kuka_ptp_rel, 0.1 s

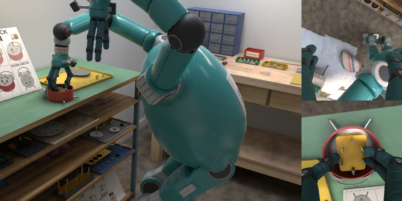R joints 135 54 -90 98 107 -79 7, 518 -49 55, 4 6 -100, 44 90 7, 45, tips 0 -32 145, 12 29 146, -12 31 146. L joints 78 145 -8 107 -31 115 -63, 248 362 328, 0 0 -100, 0 -100 0, 126, tips 0 75 145, 12 -74 147, -12 -74 147. Torso joints 328. Base. Camera 14 1334 559, 8 -93 -36, -99 -11 6

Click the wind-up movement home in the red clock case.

R: PTP_REL {A1 -0.06, A2 -0.03, A3 0.04, A4 -0.07, A5 -0.05, A6 -0.02, A7 -0.04}
R: GRIP(28.5)
R: SET_middle({middle_x 0.0, middle_y -2.0, middle_z 0.3})
